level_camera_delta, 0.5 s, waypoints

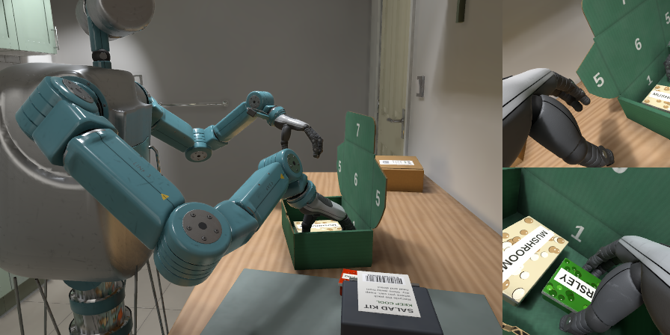R 154 356 807, -1 98 21, 100 0 4, 66, tips 14 6 125, 21 87 126, 3 87 125. L 138 210 1092, 12 93 -34, -91 24 34, 70, tips 15 -5 125, 21 -89 125, 4 -89 125. Base. Camera 1230, -1 21 98, 100 4 0

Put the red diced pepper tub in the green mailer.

R481421471500511499530t501483499i500516500m501517500 L500500500500500500499t500500500i500500500m500500500 B500500500
